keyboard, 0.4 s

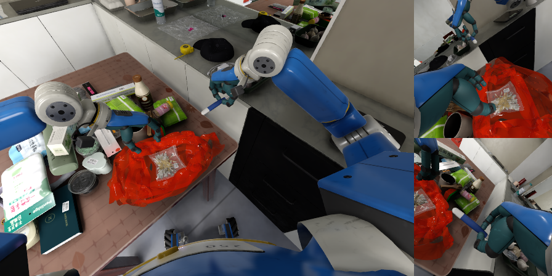R 44 371 399, 0 100 0, -66 0 76, 2, tips 17 32 107, 19 54 108, 6 45 62. L -178 422 274, 14 98 -16, -75 0 -67, 48, tips 15 -15 124, 21 -78 125, 4 -78 125. Base. Head -10 55. Camera 573, 0 82 57, 100 0 0

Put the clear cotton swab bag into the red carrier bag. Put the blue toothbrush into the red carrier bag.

R> a73 f12 s47 e4 x2 L> a78 r29 w21 i2 j2
